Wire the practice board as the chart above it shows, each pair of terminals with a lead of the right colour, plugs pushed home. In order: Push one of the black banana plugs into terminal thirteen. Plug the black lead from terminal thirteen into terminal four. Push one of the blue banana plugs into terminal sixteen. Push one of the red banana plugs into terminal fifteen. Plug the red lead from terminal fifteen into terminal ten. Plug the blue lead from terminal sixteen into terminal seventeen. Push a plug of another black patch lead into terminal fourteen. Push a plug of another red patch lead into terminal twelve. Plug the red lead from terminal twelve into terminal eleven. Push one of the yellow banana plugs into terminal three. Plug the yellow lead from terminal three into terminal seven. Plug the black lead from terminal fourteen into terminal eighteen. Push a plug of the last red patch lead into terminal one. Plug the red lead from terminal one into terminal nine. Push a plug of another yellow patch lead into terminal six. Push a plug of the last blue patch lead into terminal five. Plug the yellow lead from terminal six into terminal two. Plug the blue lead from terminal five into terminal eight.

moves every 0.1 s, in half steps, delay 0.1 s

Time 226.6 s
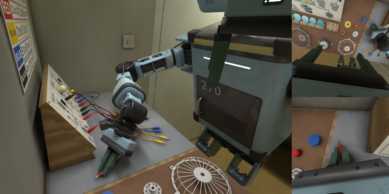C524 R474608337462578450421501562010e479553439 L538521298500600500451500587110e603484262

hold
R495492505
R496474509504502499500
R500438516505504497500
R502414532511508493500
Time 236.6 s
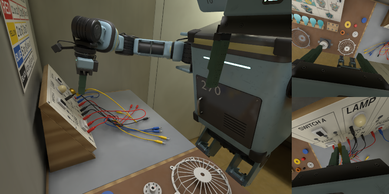C524 R444560377487599492456501590010e474522455 L538521298500600500451500587110e603484262

R488520493
R495512497500498500500
hold
hold
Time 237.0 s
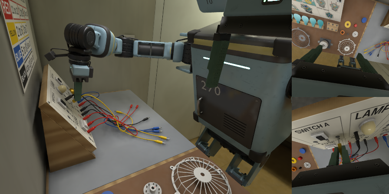C524 R442564375488599492451501587010e473524451 L538521298500600500451500587110e603484262

hold
hold
hold
hold
R495506497501500498500
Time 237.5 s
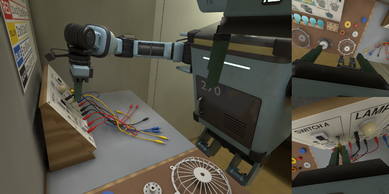C524 R442564375488599492451501587010e473524451 L538521298500600500451500587110e603484262

R490510494501498496500
R490510492
R488508493
R485508491
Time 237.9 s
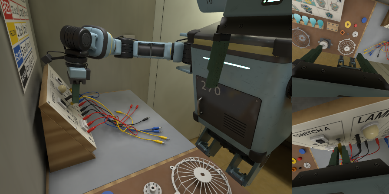C524 R440566374491599493450502587010e473525449 L538521298500600500451500587110e603484262

R483510492502500499500
R481514490
R481514490
hold
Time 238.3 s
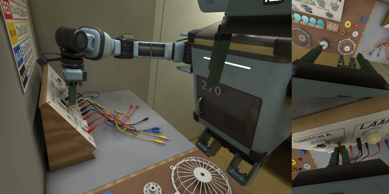C524 R438567373491599494450501586010e473525446 L538521298500600500451500587110e603484262

hold
R496504499
R501502502
R501500502
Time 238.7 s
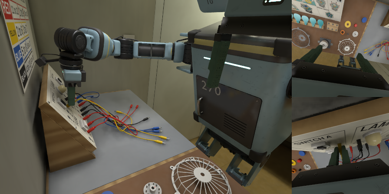C524 R438567372491599494450501586010e473525445 L538521298500600500451500587110e603484262

R501500502
hold
hold
R501500502500500500510
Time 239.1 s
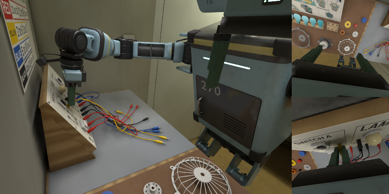C524 R438568372491599493450501586010e473525446 L538521298500600500450500587110e603484262

R501500502500500500507
hold
hold
R502498499
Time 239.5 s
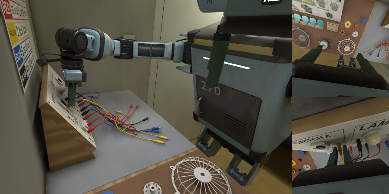C524 R438568373491599493450501586017e473525447 L538521298500600500451500587110e603484262

R505486503
R511470510500502500500
R525446524499508502500
R538434544499518504505e505470550
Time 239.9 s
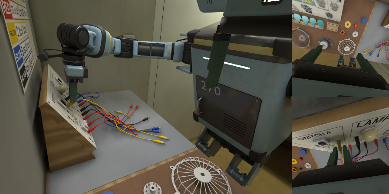C524 R439563374490599493451501587017e473524448 L538521298500600500451500587110e603484262

R551444567499528502500e509474572
R560468588499536502500
R561500600500542500500
R557522601500542500500
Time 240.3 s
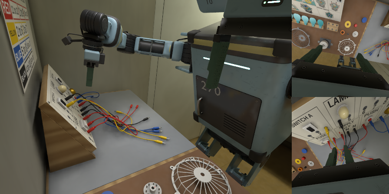C524 R451553390485599495471501596022e475520463 L538521298500600500451500587110e603484262

R553544600499540504500
R548556595499538513500
R542568590501536518500
R536576584502530524500
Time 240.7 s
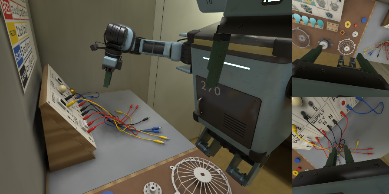C524 R462562411478597499501501600022e483524484 L538521298500600500451500587110e603484262

R533584578505526528500
R529588571506524531500
R522594560507522533500
R516594552509520533500e516528514
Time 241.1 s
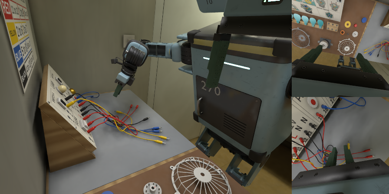C524 R468581428457590509521500598022e494529499 L538521298500600500451500587110e603484262

R509580535508514529500e503530497
R503560520506510521500e496532486
R502542508503506512500e495526487
R501524502502502506500e496512491
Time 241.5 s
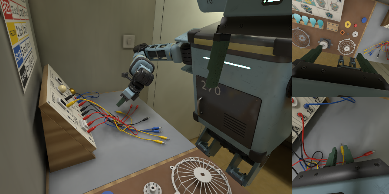C524 R470598435443580519531500595022e495535500 L538521298500600500451500587110e603484262

R498512501
R498506501
hold
hold
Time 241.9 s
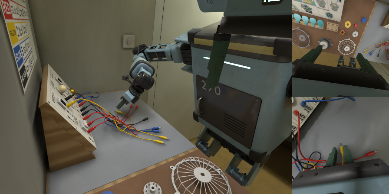C524 R470600435442579519531500595022e495537499 L538521298500600500451500587110e603484262

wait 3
R501516502
R501534504500502500500
R502540501
R500534500
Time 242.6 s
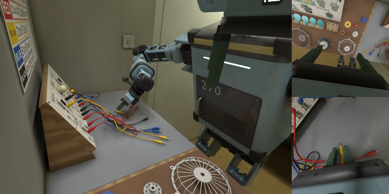C524 R470604435442579519532500595022e495538498 L538521298500600500451500587110e603484262

R500524500
R500514500
hold
hold
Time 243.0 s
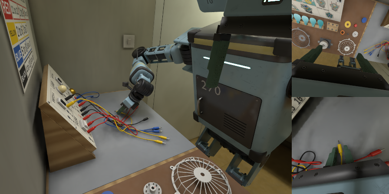C524 R470609435442579520532500595022e495541497 L538521298500600500451500587110e603484262

R500506500500500500478
hold
hold
hold
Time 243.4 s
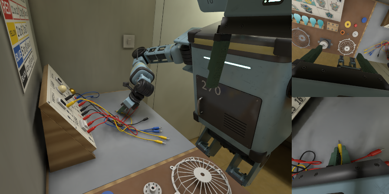C524 R470609435441578520532500595011e494541497 L538521298500600500451500587110e603484262

hold
hold
R498492501
R498474501499498498500
R493442498499492496500
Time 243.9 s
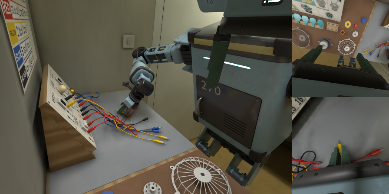C524 R470607435441579520532500595010e495541497 L538521298500600500451500587110e603484262

R488416495497486490500
R477404492496480486500
R466404490497472482500
R457406486497470480500
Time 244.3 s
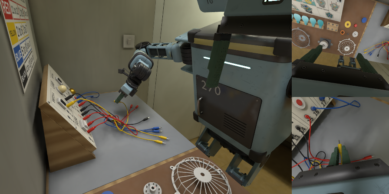C524 R466589434446583511520500598010e498532503 L538521298500600500451500587110e603484262

R448408485497470480500
R442414484499468482500
R433420482501468481500
R427430480501468481500e470482471
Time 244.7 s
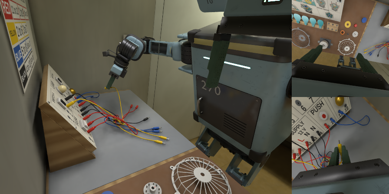C524 R455570430458591498496500600010e500525506 L538521298500600500451500587110e603484262

R420438480503470481500
R411450478504470482500
R407466475506468482500
R404490473506468482500
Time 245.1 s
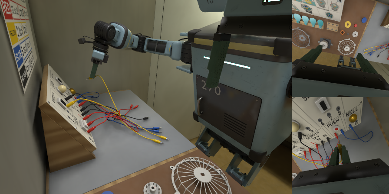C524 R436557425473596492473501596010e491522497 L538521298500600500451500587110e603484262

R408512472506470484500
R430530477507476488500
R457536484506482492500e474502449
R477532492505490497500e487500472
